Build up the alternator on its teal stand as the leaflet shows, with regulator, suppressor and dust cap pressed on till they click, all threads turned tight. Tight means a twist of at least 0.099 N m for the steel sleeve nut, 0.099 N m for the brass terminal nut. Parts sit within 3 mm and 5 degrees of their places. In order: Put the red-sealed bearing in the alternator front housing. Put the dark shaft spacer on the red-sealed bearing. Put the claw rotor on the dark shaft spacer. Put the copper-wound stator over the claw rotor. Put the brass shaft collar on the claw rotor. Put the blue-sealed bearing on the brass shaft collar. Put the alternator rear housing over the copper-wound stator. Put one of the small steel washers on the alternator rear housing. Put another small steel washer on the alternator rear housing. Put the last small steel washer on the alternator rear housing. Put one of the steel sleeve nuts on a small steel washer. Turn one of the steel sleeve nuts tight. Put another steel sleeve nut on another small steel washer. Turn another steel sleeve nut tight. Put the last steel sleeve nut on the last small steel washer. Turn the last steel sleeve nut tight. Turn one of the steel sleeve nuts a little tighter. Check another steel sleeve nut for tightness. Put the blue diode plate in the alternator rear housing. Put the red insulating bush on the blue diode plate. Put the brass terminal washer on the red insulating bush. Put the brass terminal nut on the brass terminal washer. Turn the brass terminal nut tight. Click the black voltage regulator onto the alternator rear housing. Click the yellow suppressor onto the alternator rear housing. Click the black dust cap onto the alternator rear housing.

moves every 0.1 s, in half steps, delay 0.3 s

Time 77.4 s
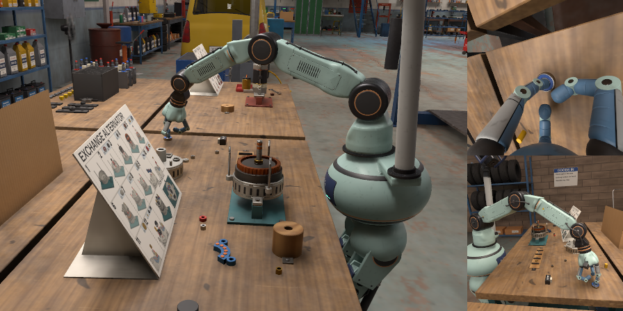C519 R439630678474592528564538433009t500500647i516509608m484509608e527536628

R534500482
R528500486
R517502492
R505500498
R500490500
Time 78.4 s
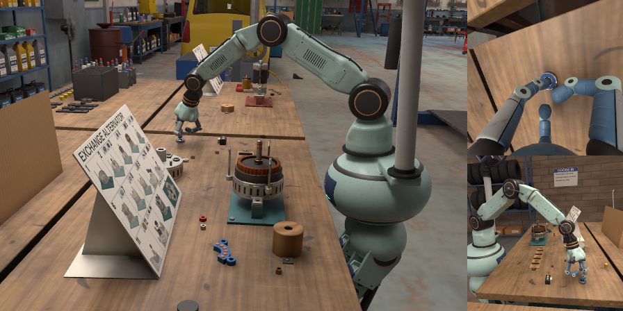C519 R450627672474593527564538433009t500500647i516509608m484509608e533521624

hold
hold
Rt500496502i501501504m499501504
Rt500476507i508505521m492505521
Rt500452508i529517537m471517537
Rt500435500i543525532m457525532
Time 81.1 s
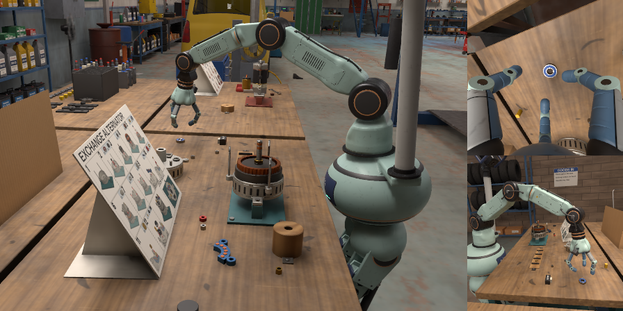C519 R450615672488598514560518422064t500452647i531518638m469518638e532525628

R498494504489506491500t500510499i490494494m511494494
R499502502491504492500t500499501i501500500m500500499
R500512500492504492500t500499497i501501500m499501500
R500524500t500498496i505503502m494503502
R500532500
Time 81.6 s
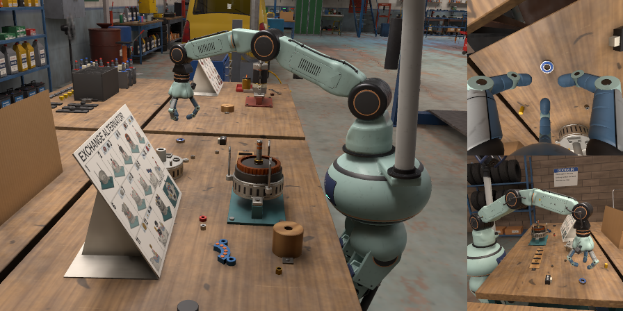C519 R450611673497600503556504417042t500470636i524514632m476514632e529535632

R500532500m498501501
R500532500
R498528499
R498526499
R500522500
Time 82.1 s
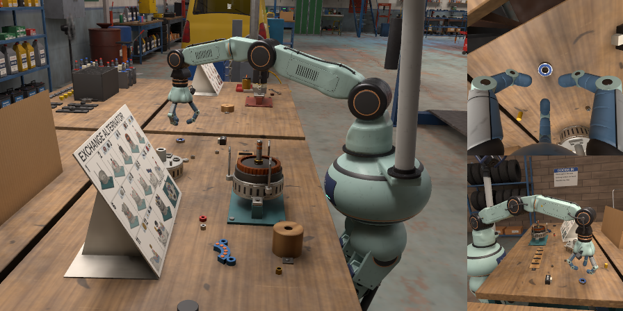C519 R450617673500600500555500416047t500469633i527515632m473516632e527542633

R500520500
R500518500
R500516500
R500514500
R500512500
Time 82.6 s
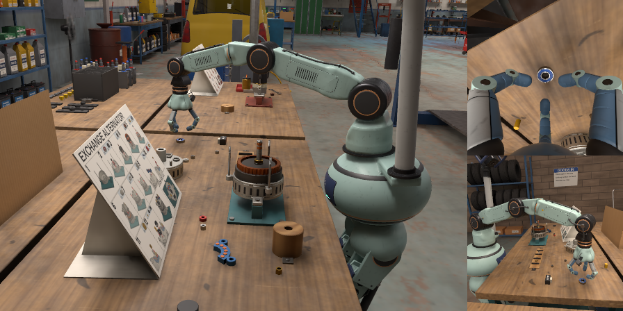C519 R450624673500600500555500416047t500469633i527516632m473516632e526545634

R500508500
R500504500
R500502500
hold
hold
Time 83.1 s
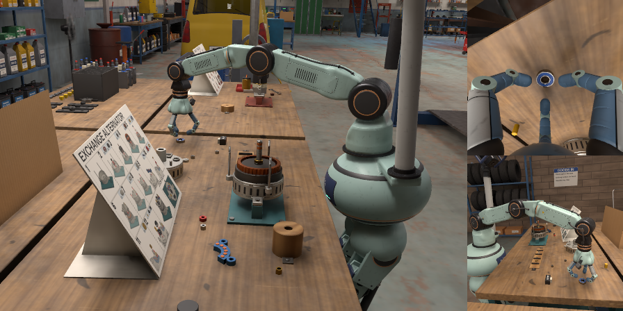C519 R450628673500600500555500416047t500469633i527516632m473516632e526546634

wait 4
R500516500
R499532502
R499536502
R500528500
R500514500
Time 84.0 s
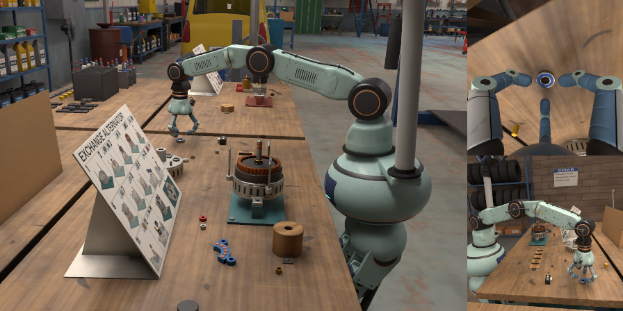C519 R450629673500600500555500416047t500469633i527516632m473516632e526547634

hold
hold
Rt500504500i496498500m504498500
hold
Ri496498500m504498500
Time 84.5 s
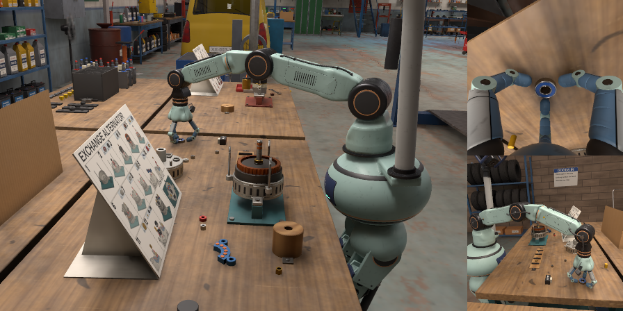C519 R450635673500600500555500416047t500469633i527516632m473516632e525550634

Rt500505500i496498500m504498500
Rt500505500i496498500m504498500
Rt500504500i496498500m504497500
Rt500503500i496498500m504497500
Rt500500499i498498499m503498499
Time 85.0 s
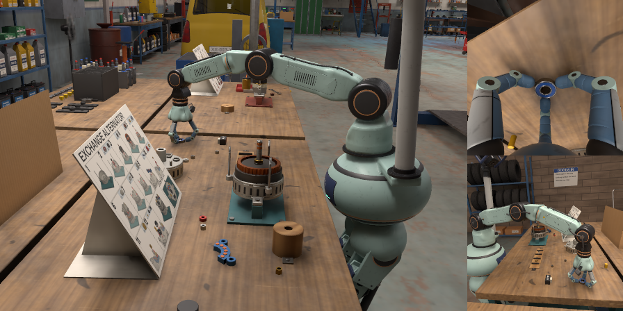C519 R450635673500600500555500416035t500475633i522513632m478513633e525550634

Rt500504497i493496496m508496495
Rt500508495i488493492m512493492
Rt500509495i487493492m513493492
hold
Ri489493493
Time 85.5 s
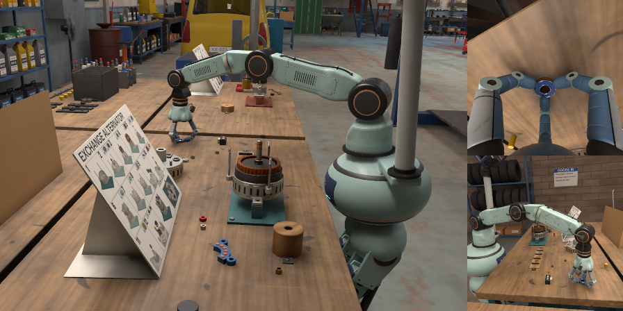C519 R450635673500600500555500416030t500477632i520511632m480511632e525550634

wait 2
R503482493
R507462483
R520456459
R533464434
R541464415
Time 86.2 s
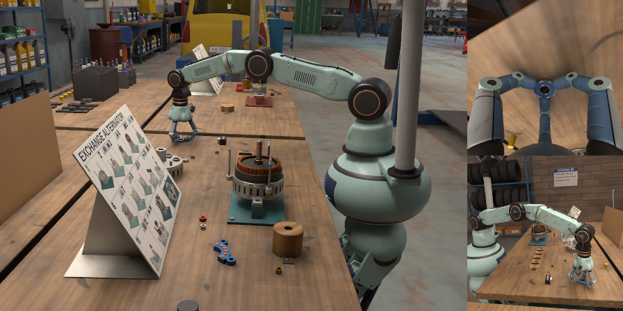C519 R450634672500600500555500416029t500477632i519511632m480511632e525548634

R544464408
R546464407
R546464407
R545464404
R544466403
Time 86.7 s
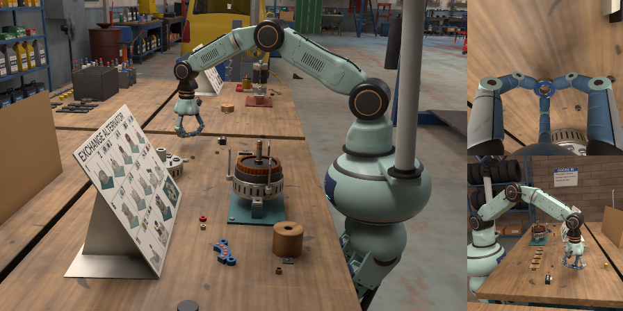C519 R459623654500600500555501416029t500477632i519511632m480511632e532523623

R545466404
R545466404
R545466406
R545464406
R545464406498500499500
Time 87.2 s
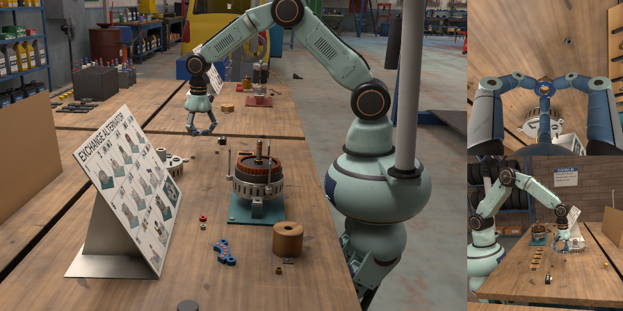C519 R471614629499600501555501416029t500477632i519511632m480511632e542503609

R545466404
R543466405
R544464403
R545464406
R545466406
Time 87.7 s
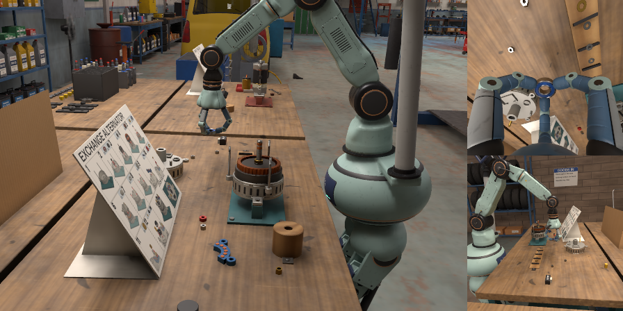C519 R483605603499600501555501416029t500477632i519511632m480511632e555491597

R544466403
R544464403
R543464405
R543464405
R543466405
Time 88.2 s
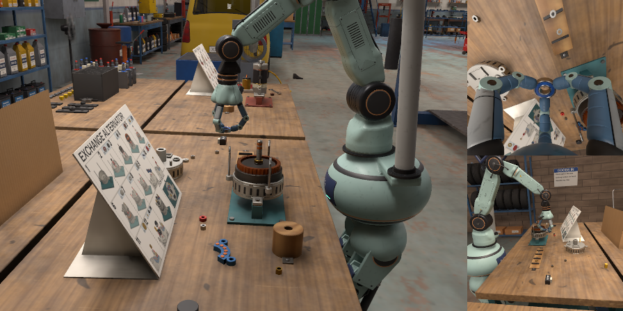C519 R496595577499600501555501416029t500477632i519511632m480511632e568484589

R544464403496500498500
R544464403
R543466405
R539472414
R533482429
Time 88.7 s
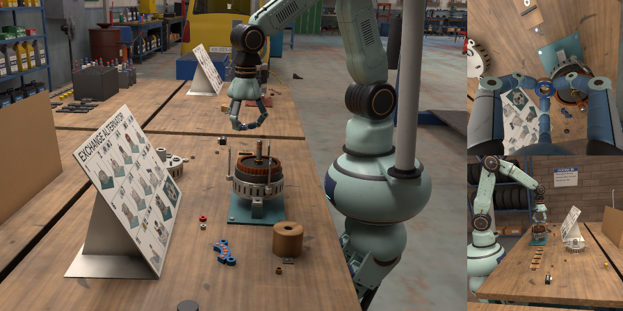C519 R508586552499600501555501416029t500477632i519511632m480511632e578481584

R520502452
R508522475
R501520492
hold
hold
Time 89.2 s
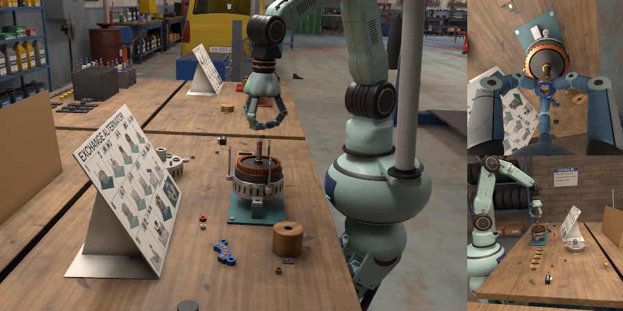C519 R517580532499600500555500416029t500477632i519511632m480511632e580480580

Rt500508496i489492493m513495493
hold
hold
hold
R500516500497500501500
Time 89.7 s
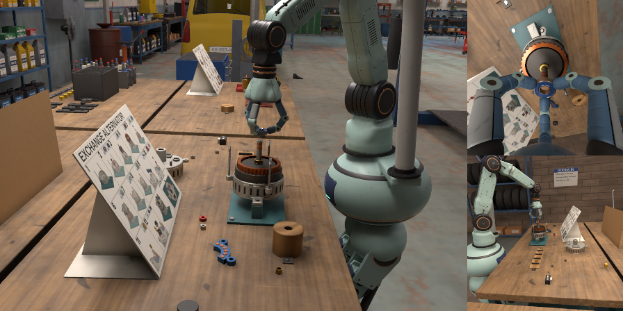C519 R518583531500600500555500416029t500477632i519511632m480511632e579481579

R500534500
R499534502497500501500
R500524500
R502512501
R502504501
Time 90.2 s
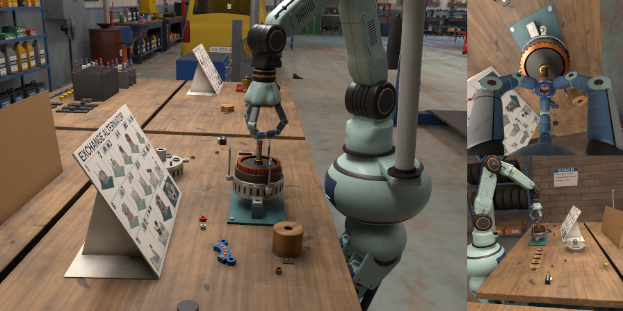C519 R518586531499600498555499416029t500477632i520510632m481511632e578481579

hold
hold
R500520500
R500540500
R500544500
R500538500
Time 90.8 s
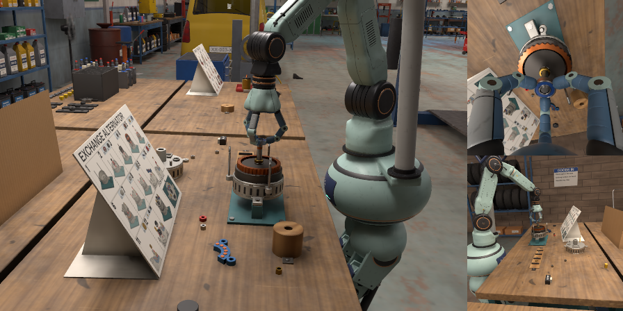C519 R518590531499600498555499416029t500477632i520510632m481511632e577482578

R502530501i488493492m511494493
R502524501t500506497i491494494m509495495
R500512500t500502499i497498498m503498498
Rt500499500i501500500m500501500
Rt500497500i503501500m498502500
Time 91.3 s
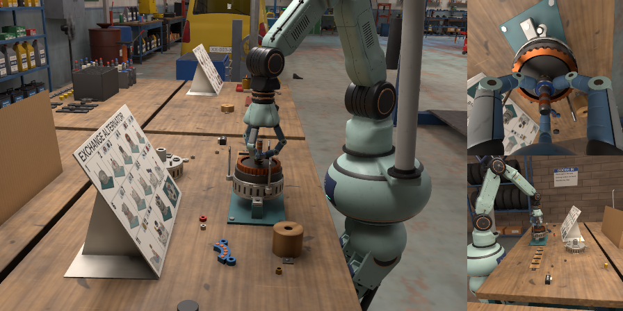C519 R518600531499600498555498416029t500477632i520510632m481511632e573484575

Rt500495501i504502501m496503500
Rt500493501i506504501m494504500
Rt500495501
Rt500498500m497501500
Ri501501500m499500500
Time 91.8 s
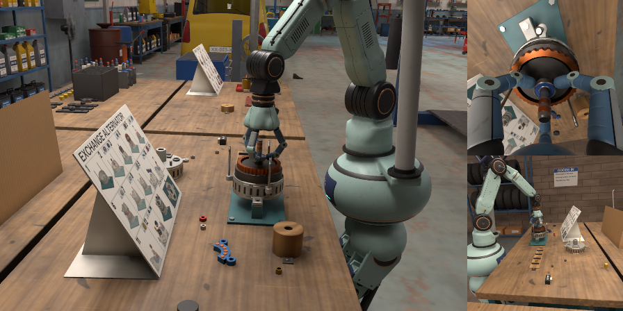C519 R518601531499600498555499416035t500474632i522512632m478513632e572484575

hold
hold
R500480500500498500500t500499500i501501500m499501500
R500456500500496500500
R499430502500494500500
R496414505500490500500t500499500
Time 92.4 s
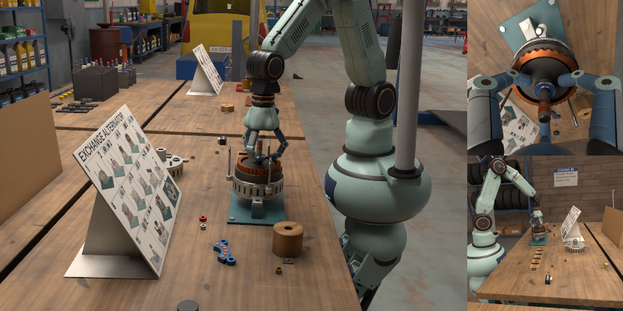C519 R518601531499600498555499416045t500469633i527515632m473515632e572484575

R480414515500488500500
R461430529503486499500
R439470546503486499500
R422506556503488499500
R416528560502490501500
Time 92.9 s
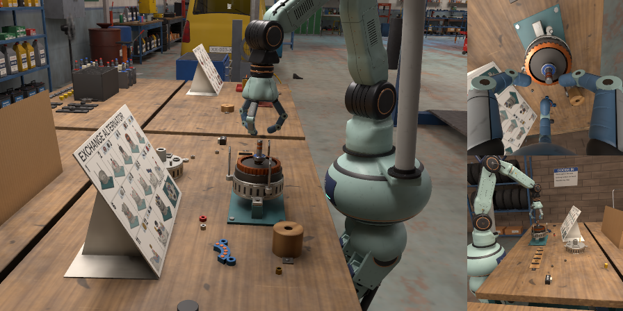C519 R515581533499600497562499421048t500468633i528516633m472516632e579481580

R418534559502490501500
R418536560502490501500
R418536560501490503500
R418538560501490503500
R418538559502490501500
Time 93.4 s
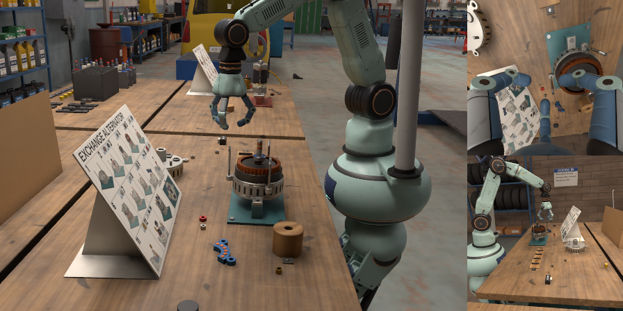C519 R494584548501600499570499429048t500468633i528516633m472516632e569485581

R418538559502490501500
R418536559501490503500
R419536561501490503500
R419538561501490503500
R418538560501490503500
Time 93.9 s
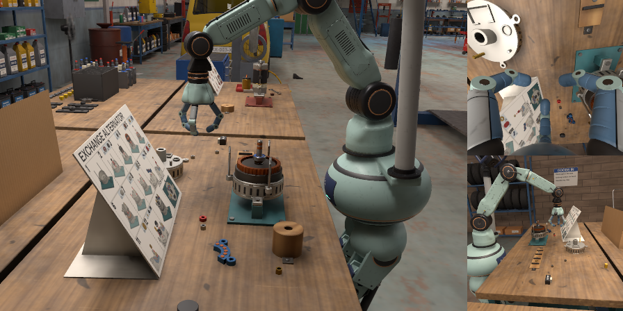C519 R472594564501600499577499436048t500468633i528516633m472516632e552495582

R418538559502490501500
R428538552502492501500
R441540542501492503500
R463538525501494503500
R483536510501496503500
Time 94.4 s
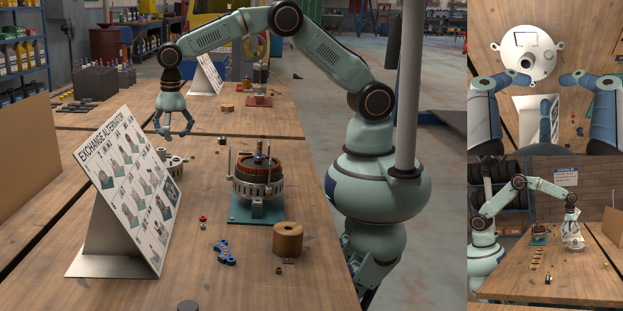C519 R451604580501600499582499443048t500468633i528516633m472516632e534511587

R495522502
hold
hold
hold
hold
